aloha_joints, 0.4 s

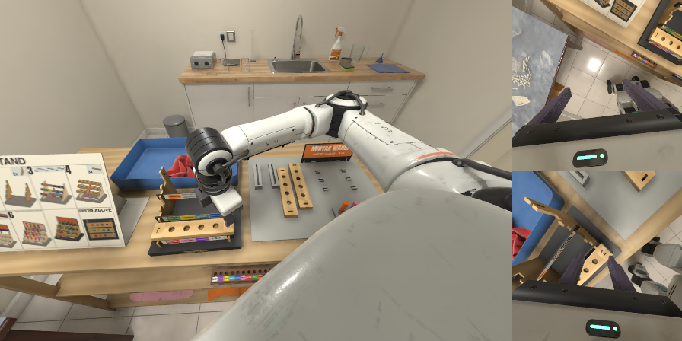R joints 82 38 -86 123 -106 94 -7, 397 -130 133, 17 -4 -98, -99 -2 -17, 55. L joints 115 68 -87 110 -71 110 -133, 380 330 324, 0 0 -100, 0 -100 0, 128. Torso joints 390. Base. Head -37 45. Camera 135 -49 562, 56 -43 -71, -60 -80 0
[2.004, 1.179, -1.526, 1.927, -1.244, 1.922, -2.329, 1.00, 1.425, 0.661, -1.509, 2.140, -1.856, 1.633, -0.124, 0.43, 0.390, 0.000, 0.000, 0.000, -0.647, 0.786]

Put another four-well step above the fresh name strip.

[2.004, 1.178, -1.526, 1.927, -1.245, 1.923, -2.329, 1.00, 1.428, 0.844, -1.503, 2.216, -1.817, 1.600, -0.394, 0.43, 0.390, 0.000, 0.000, 0.000, -0.646, 0.786]
